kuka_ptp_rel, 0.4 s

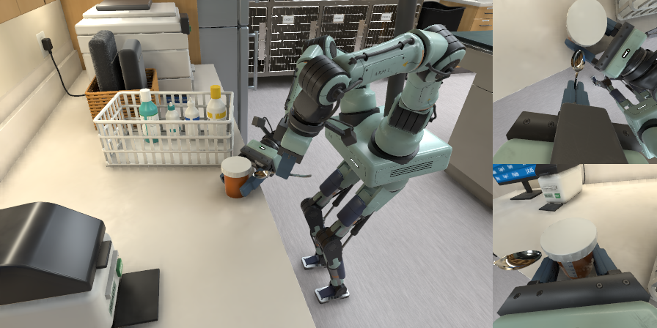R joints -45 65 1 68 46 -26 121, 505 338 27, 79 51 -35, 55 -84 0, 60. L joints 46 21 34 66 -12 78 -52, 408 403 97, 16 -24 -96, -56 -82 11, 6. Torso joints 287. Camera 602 943 489, -17 -82 -55, -98 20 1

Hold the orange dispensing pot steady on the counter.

R: PTP_REL {A1 -1.16, A2 0.27, A3 -1.02, A4 0.34, A5 -0.81, A6 -2.00, A7 -1.25}
R: GRIP(49.7)
L: PTP_REL {A1 3.03, A2 -1.82, A3 1.03, A4 4.41, A5 2.66, A6 -5.51, A7 -4.04}
L: GRIP(0.0)
